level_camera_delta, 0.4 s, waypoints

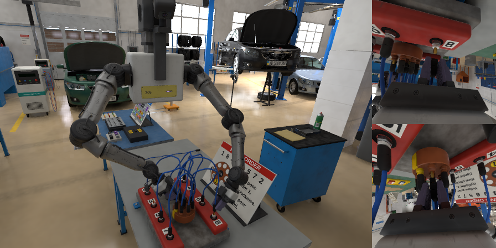R -38 669 756, 64 76 -8, 13 0 99, 17. L 172 699 725, -56 77 -32, 50 0 -87, 16. Base. Camera 849, 1 37 93, 100 -4 0

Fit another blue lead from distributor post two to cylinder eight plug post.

R500504500500500500483 L501505501500500500484 B500500500
